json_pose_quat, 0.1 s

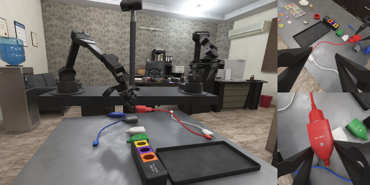R 416 -31 99, 8 41 -91, 98 -20 -1, 42. L 449 270 248, 46 -48 -75, -75 -66 -4, 52. Camera 994 -90 296, -97 13 -20, 12 99 3
{"right": {"position": [0.416, -0.031, 0.099], "rotation": [0.136, -0.758, -0.617, -0.161], "gripper": 0.042}, "left": {"position": [0.449, 0.270, 0.248], "rotation": [0.129, 0.849, -0.393, 0.328], "gripper": 0.052}}

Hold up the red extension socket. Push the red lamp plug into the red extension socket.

{"right": {"position": [0.413, -0.036, 0.087], "rotation": [0.134, -0.758, -0.617, -0.161], "gripper": 0.032}, "left": {"position": [0.449, 0.269, 0.248]}}
